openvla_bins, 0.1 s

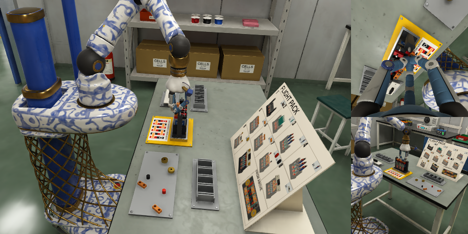R 5 -30 1056, -4 85 53, -100 -7 4, 0, tips 0 -5 147, 5 3 146, -5 4 145. Base. Camera 658, 4 -85 -53

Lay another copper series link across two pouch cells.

128 125 126 128 128 128 78 128 128 128 128 128 128 127 128 128 128 128 128
